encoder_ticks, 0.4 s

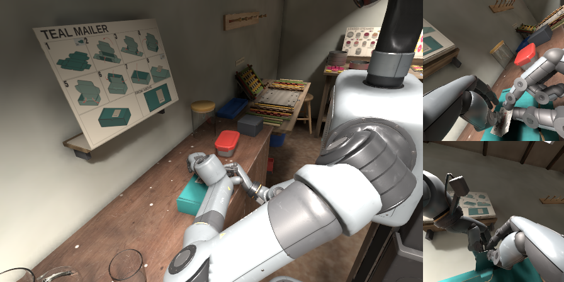R joints -17 20 -48 111 60 57 -22, 455 -65 90, 93 35 -9, 29 -59 75, 0, tips 16 38 123, 24 53 125, 6 45 64, -14 43 57. L joints 43 45 -76 112 -2 -35 64, 521 -60 81, 30 -25 -92, -64 67 -39, 14, tips 17 -33 123, 25 -63 124, 6 -63 124, -14 -64 121. Torso joints 662. Base. Camera 155 559 626, 39 -78 -49, -90 -43 -4
1849,2279,1500,3309,2725,2695,1799,0,16,38,123,24,53,125,6,45,64,-14,43,57,2539,2565,1179,3321,2028,1647,2771,14,17,-33,123,25,-63,124,6,-63,124,-14,-64,121,662,0,0,2048

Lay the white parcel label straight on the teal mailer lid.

1842,2284,1501,3320,2725,2693,1796,10,17,25,123,25,61,125,6,43,73,-13,41,64,2531,2560,1178,3309,2021,1653,2773,26,18,-20,125,25,-62,125,6,-63,124,-15,-64,121,662,0,0,2048
